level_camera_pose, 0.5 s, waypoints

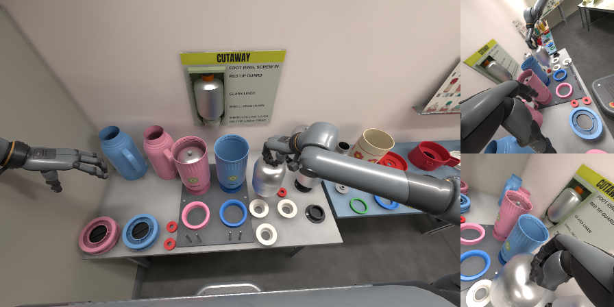R 145 558 395, 0 100 1, -65 0 76, 6, tips 17 36 123, 25 59 125, 6 59 124, -13 42 57. L -427 492 282, 0 100 0, -90 0 -44, 96, tips 17 13 122, 29 -106 123, 6 -107 124, -18 -107 121. Base. Camera 870, 0 79 61, 100 0 0
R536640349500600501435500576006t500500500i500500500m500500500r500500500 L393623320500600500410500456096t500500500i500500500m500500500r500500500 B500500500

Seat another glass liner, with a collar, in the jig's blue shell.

R531643335500600501426500567000t503524490i499487495m500488495r500499500 Lr500499500
